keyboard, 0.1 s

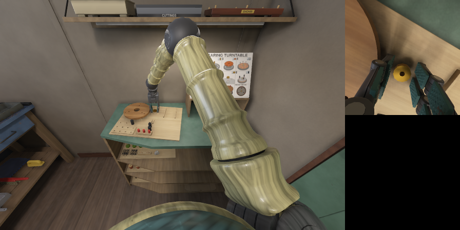R -147 582 794, -1 100 0, 100 1 8, 40. Camera 614, 0 63 78, 100 0 0

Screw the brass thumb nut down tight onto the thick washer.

> x40
